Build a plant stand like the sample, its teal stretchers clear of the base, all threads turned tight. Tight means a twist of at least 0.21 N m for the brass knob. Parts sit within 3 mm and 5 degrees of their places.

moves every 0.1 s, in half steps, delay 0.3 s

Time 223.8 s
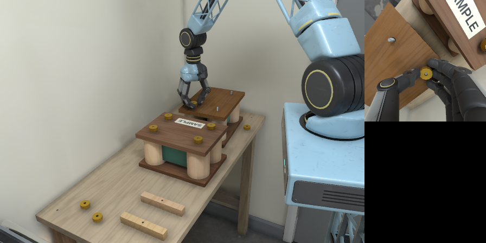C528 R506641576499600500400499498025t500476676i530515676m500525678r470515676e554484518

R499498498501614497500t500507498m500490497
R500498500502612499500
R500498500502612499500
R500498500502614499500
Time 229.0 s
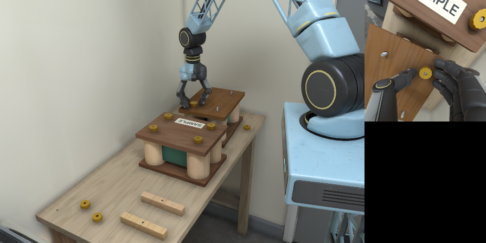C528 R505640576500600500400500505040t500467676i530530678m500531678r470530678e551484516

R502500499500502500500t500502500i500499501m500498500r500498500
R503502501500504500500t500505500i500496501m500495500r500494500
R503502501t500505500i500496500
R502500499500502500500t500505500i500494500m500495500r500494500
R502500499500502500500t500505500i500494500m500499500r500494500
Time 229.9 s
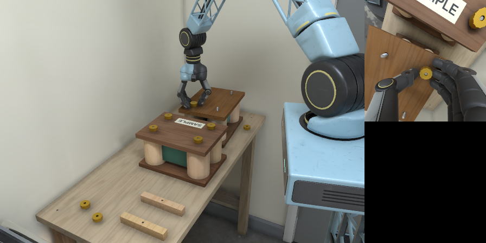C528 R506641576500600500400500508030t500475676i530523678m500528678r470521678e551484516

R502500499500532500500t500499500i500494500r500494500
R502500499500540500500t500499500i500494500r500494500
R503500498502542499500i500494500r500494500
R501500497502540499500i500494500r500494500
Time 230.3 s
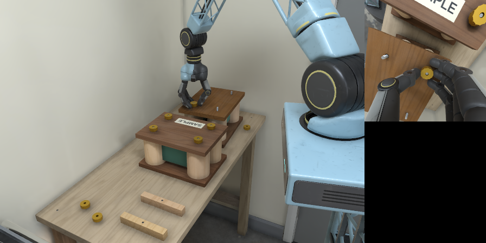C528 R506641576500600500402500520029t500477676i530517678m500530679r470514678e550483516

R501500497500540500500i500494500
R500500500500542500500t500505498i500498499m500496499r500497499
R500500500500542500500t500516494i500494496m500491497r500494496
R499498498500540500500t500525489i500490494m500486496r500489494
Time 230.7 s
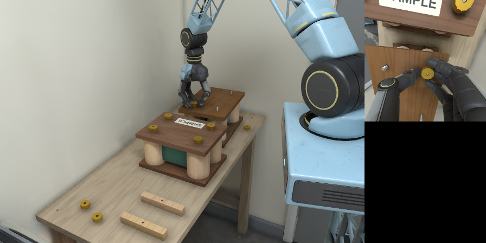C528 R507641576500600500410500544030t500476676i530511678m500530679r470508679e546483513

R498498497500540500500t500524488i500489494m500484495r500489494
R497498499502542499500t500523489m500483495r500492496
R496498500502542499500t500521490i500496499m500481495
R496498500500540500500r500498500
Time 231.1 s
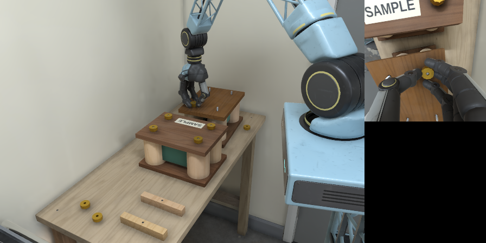C528 R507641575499600500429500571024t500483674i530501673m500530678r470499673e543483511

R497498502499540498500
R497498502499542498500i500499500m500480494
R495498503499540498500
R497498502500530500500
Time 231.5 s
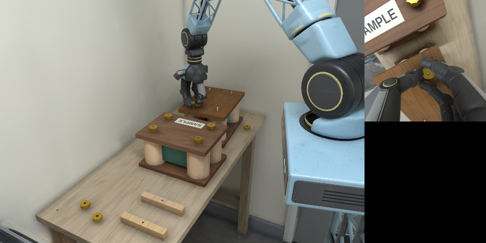C528 R507641575499600500449500586023t500484674i530497672m500531678r470495672e539483509

R498498504500522500500
R498498504500516500500
R498498504500514500500
R498498504500514500500
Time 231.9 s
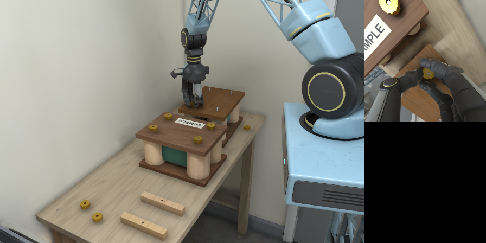C528 R506641575500600500472500596023t500484674i530497672m500531678r470494672e536483507

R498496504499514498500
R498496504499514498500
R498498504500514500500
R500500500500498500500
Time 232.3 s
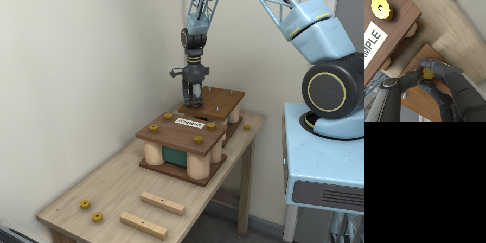C528 R506641575499600500481500598023t500484674i530497672m500531678r470494672e535483506

hold
hold
Rt500520491i500499500m500478494r500499500
hold
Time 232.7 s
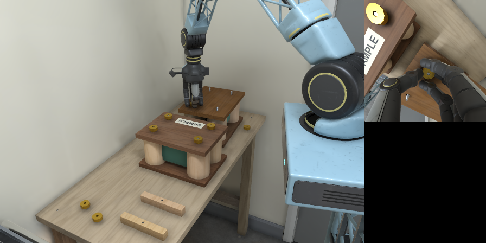C528 R506641574500600500484500599023t500484674i530497672m500531678r470494672e534483506

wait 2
R500500500500510500500
R500500500500520500500
R500500500498524501500i500499500m500476494r500499500
R500500500497524499500
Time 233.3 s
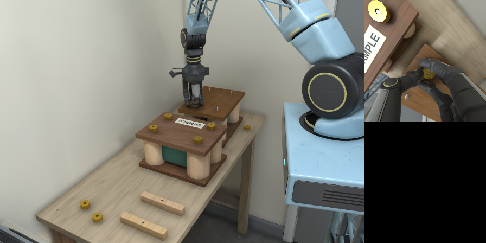C528 R506641574500600500486499599023t500485674i530496672m500531678r470494672e534483505

R500500500499526498500
R500500500499526498500
R502500499500526500500
R502500499498526501500
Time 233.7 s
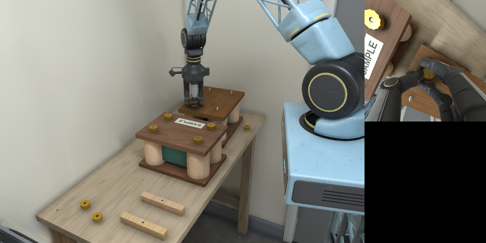C528 R506641574500600500503500600023t500485674i530495672m500532679r470493672e532484504

hold
R503500501497508499500t500520491m500474492r500499500
hold
hold
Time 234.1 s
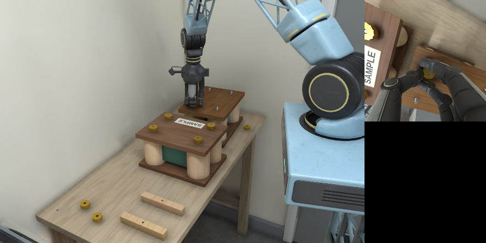C528 R505641574499600501517499599024t500485674i530495672m500532679r470493672e530484503

R503498498t500515493m500480495
R502498496t500505498m500493499
Rt500499500m500499500r500501500
Ri500501500m500501500
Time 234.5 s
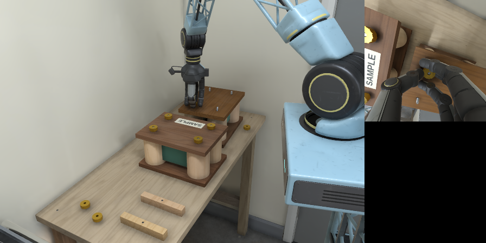C528 R505641574500600500518500598024t500485675i530495672m500533679r470492672e530484503

Rt500499499i500502500r500502500
Rt500499499m500500499r500502500
Rt500497499i500504500m500501499r500504500
Rt500492501i500512503m500505499r500512503
Rt500488501i500520504m500508499r500522504
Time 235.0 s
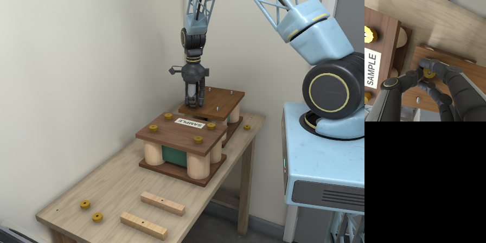C528 R506640574500600500519500598028t500483674i530496672m500535679r470493672e530484503

R499498498t500486501i500523504m500510499r500521504
R499492503t500485501i500521503m500510499r500523503
R500484504t500486501i500522503m500510500r500522503
R497472499500496500500t500486501i500521502m500510500r500523502
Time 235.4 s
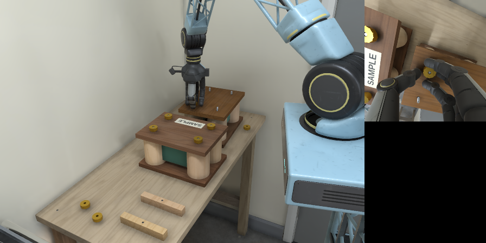C528 R506640574500600500519500598045t500474675i530513676m500542678r470511675e530484503

R488464488500488500500i500516501m500508500r500518501
R471464471500476500500t500494500i500510500m500504500r500512500
R456472452500464500500m500501500
R442484432500450500500m500499500
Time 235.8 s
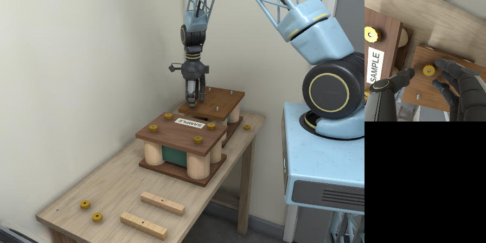C528 R504634573500600500514500599073t500458676i530538678m500554678r470538678e531481500

R433494421500442500500m500498500
R429500414497438499500m500497500
R427500415498438501500m500497500
R428500417498440501500m500496500
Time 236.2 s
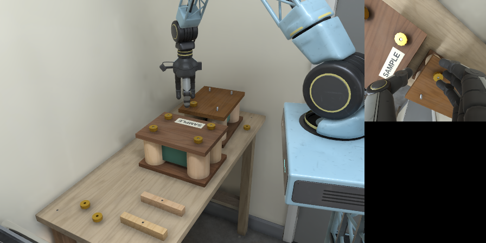C528 R494632561500600500483500599074t500456676i530541678m500554678r470542678e531476493

R429500414498440501500
R427500415498438501500m500496500
R427500415498438501500
R430498416498440501500m500497500
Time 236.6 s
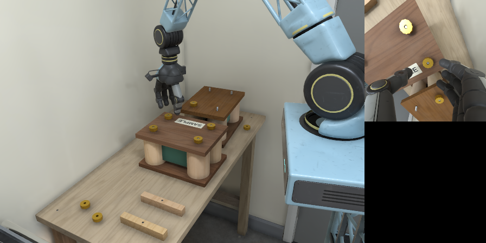C528 R479632543500600499443501582071t500456676i530541678m500551678r470542678e528475487

R427500415498440501500m500497500
R427500415498438501500m500496500
R427500415498438501500
R430500416499440503500m500496500
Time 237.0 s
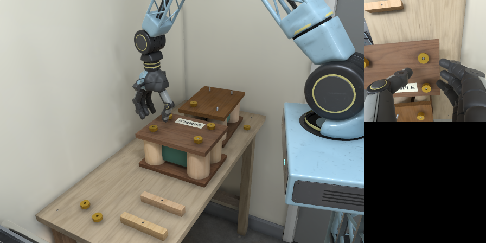C528 R463632523500600499411501545067t500456676i530541678m500547678r470542678e525474482

R429502414499440503500
R430506416498440501500m500497500
R429512419498440501500
R432528424499444503500
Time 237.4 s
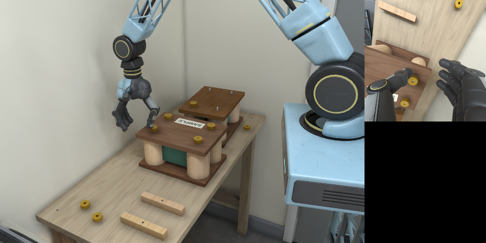C528 R450632508500600499400500508064t500456676i530541678m500544678r470542678e520476478

R438544425499448503500
R442558428499450503500
R444568431499450503500
R443572434499450503500
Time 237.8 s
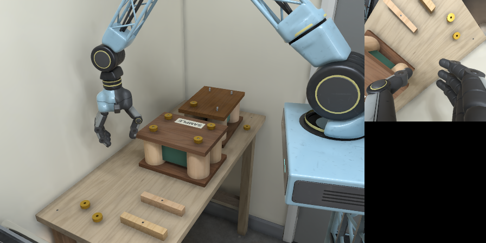C528 R437637491500600499405499468062t500456676i530541678m500542678r470542678e512482476

R443572434501452502500
R444572431501452502500
R446572432499452503500
R451566440499456503500
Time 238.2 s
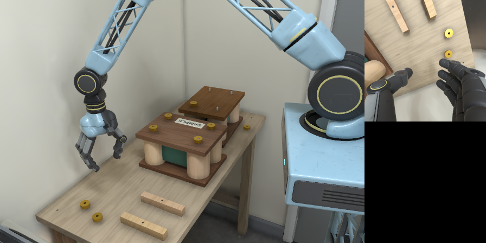C528 R425651477500600498422499437062t500456676i530541678m500542678r470542678e499494475

R456556449499464503500
R468538461499474503500
R481524476499484503500
R492510491501492502500
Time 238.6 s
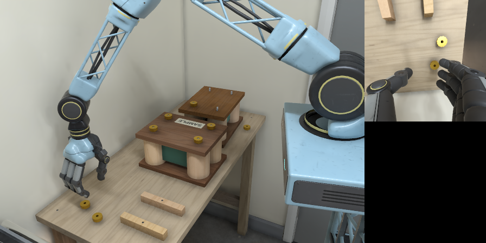C528 R414665465500600498445498416062t500456676i530541678m500542678r470542678e489508473

hold
hold
hold
hold
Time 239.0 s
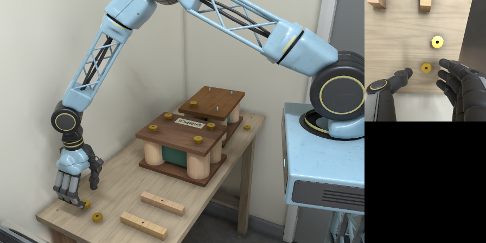C528 R412668461499600499452499412062t500456676i530541678m500542678r470542678e486511471

hold
R497504499t500504500i500496500m500497500r500496500
R497508499t500507500i500493500m500493500r500493500
R497516499t500510500i500490500m500490500r500490500
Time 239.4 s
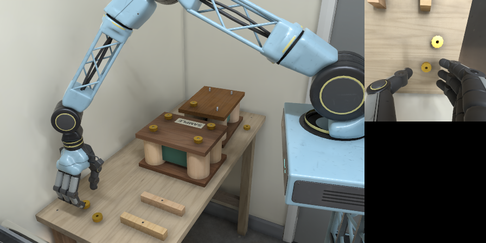C528 R412668461499600499452498412062t500456676i530541678m500542678r470542678e486511471

R496522500t500512500i500488500m500488500r500489500
R496528500t500512500i500488500m500488500r500488500
R497532499t500512500i500488500m500488500r500488500
R499530498t500502500i500499500m500499500r500499500
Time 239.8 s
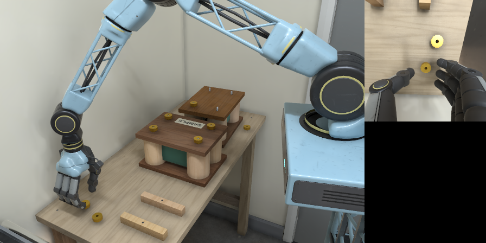C528 R411671461499600499452498412045t500464676i530533678m500533678r470533678e485513471

R502526499t500508498i500496499m500496499r500496499
R500518500t500502500i500498500m500499500r500498500
R500510500t500505500i500495500m500499500r500495500
Rt500499500i500496500r500496500
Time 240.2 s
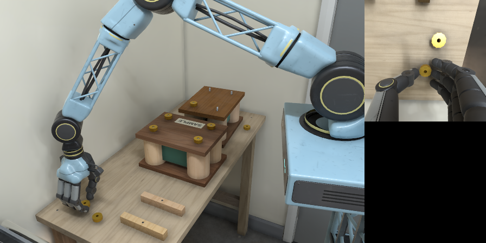C528 R411678461499600499452498412028t500474676i530524678m500526678r470525678e483518471

Rt500507498i500497499m500495499r500497499
Rt500517493i500493497m500490497r500493497
Rt500526489i500489496m500485495r500489496
Rt500523490m500485495
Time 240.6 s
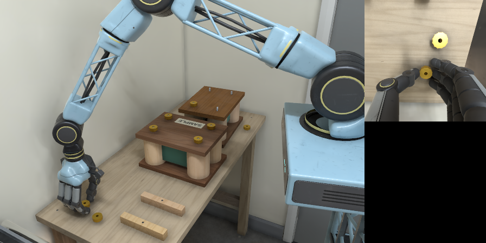C528 R411678461499600499452499412027t500475676i530520678m500526678r470520678e482518471

Rt500520492i500493498m500480494r500493498
Rt500515494m500479494
Rt500512496i500499500m500480495r500499500
Rt500510497i500501501m500481496r500501501
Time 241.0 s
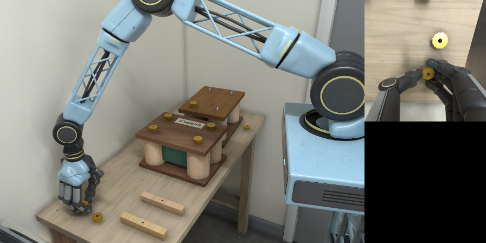C528 R411678461499600499452498412023t500484673i530509674m500530679r470510674e482518471

Rt500508497i500503501m500482496r500503501
R500502500t500507497i500503501m500484496r500503501
Rt500505498i500504501m500485496r500504501
R500502500t500503499i500504501m500486496r500504501
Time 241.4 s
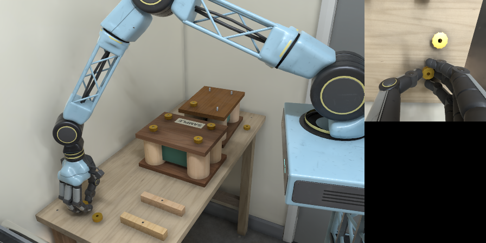C528 R411678461499600498452498412024t500482674i530510675m500530679r470510675e482518471

R500494500
R501484502t500506499i500501501m500483496r500501501
R505462504t500508497i500499500m500483495r500499500
R511444510500498500500t500510497
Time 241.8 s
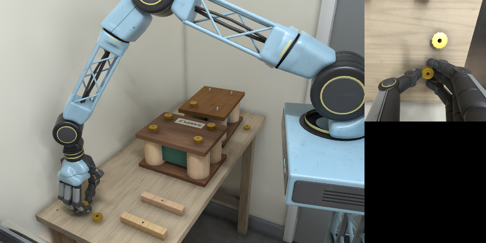C528 R411677461499600498452498412025t500480675i530514676m500528679r470514676e483518471

R524430521500496500500m500485496
R538422533499494498500t500509497m500487496
R552420546499490498500t500508498i500501501m500488497r500501501
R562418554499488498500t500506498
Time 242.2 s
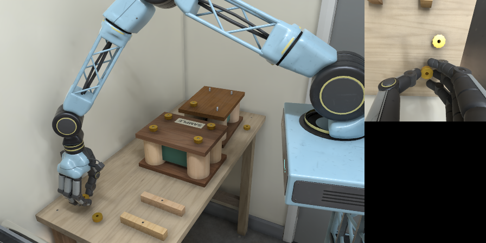C528 R413668463499600499453498412024t500479675i530513676m500527679r470514676e487510473

R567420558500488500500t500505498m500488497
R567420558499488498500i500501500m500489497r500501500
R567420558499488498500t500504499i500502500r500502500
R568420560499490498500t500503499m500490497e585440538
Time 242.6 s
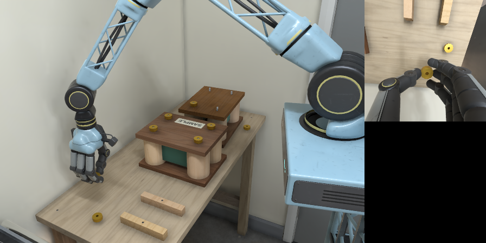C528 R425651474499600499460498408025t500479676i530514677m500527679r470515677e501495480

R569424559499490498500m500488497
R570432561499488498500t500505498
R575450565499486498500t500507498i500499500r500499500
R578466570499486498500t500508497m500488496
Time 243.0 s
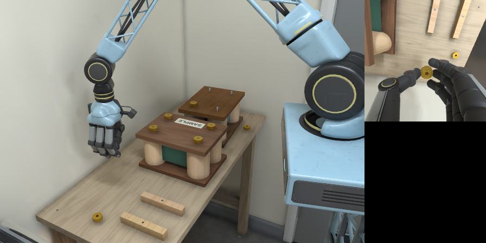C528 R440634487499600499468498405025t500478676i530516677m500526679r470517677e518482487

R583482574499486498500t500509497i500498500r500498500
R587492577499486498500
R589500578499484498500t500508498
R589500578500484500500t500507498m500489497
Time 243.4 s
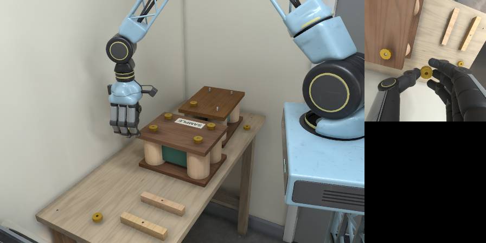C528 R456627502500600498478498402025t500478676i530515677m500526679r470515677e533474492

R589500578500484500500t500506498i500501500m500490497r500501500
R591498577500484500500
R589498578500484500500t500505498i500502500r500502500
R589500578499486498500m500491497
